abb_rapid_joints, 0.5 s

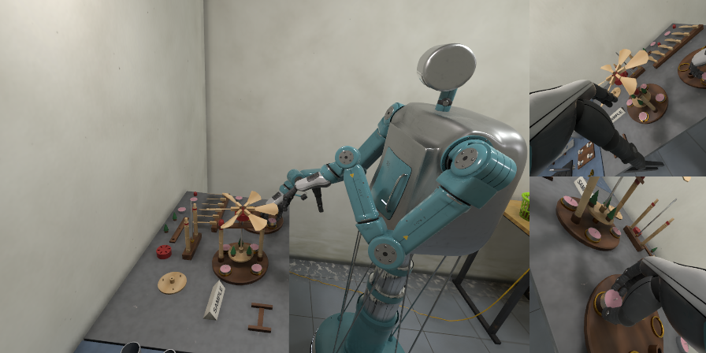R joints 18 19 -23 80 29 -51 -10, 491 -194 55, 0 0 -100, 90 44 0, 32, tips 15 22 124, 21 69 125, 4 69 125. L joints 26 2 -36 127 -7 -115 32, 403 73 302, 0 0 -100, -100 0 0, 96, tips 15 12 123, 21 -106 124, 4 -106 125. Torso joints 456. Base. Camera 529 847 784, 1 -90 -44, -100 -5 7
T_ROB_R: MoveAbsJ [17.7,18.9,-23.0,80.1,29.3,-51.4,-10.1], vmax, fine, tool0;
T_ROB_R: g_MoveTo 32.1;
T_ROB_R: Set_thumb [15.4,22.1,124.1];
T_ROB_R: Set_index [21.0,69.3,125.0];
T_ROB_R: Set_middle [3.9,69.1,124.7];
T_ROB_L: MoveAbsJ [26.0,1.6,-35.7,126.9,-7.1,-115.0,32.2], vmax, fine, tool0;
T_ROB_L: g_MoveTo 96.0;
T_ROB_L: Set_thumb [15.2,12.0,123.1];
T_ROB_L: Set_index [21.2,-105.6,124.2];
T_ROB_L: Set_middle [4.1,-106.2,125.3];
Set_torso [456.3];
Set_base [0.0,0.0,0.0];

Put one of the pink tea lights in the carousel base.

T_ROB_R: MoveAbsJ [18.0,18.1,-23.5,76.4,29.7,-48.4,-11.5], vmax, fine, tool0;
T_ROB_R: g_MoveTo 17.1;
T_ROB_R: Set_thumb [16.1,31.2,122.7];
T_ROB_R: Set_index [21.0,63.1,123.8];
T_ROB_R: Set_middle [4.2,66.7,124.1];
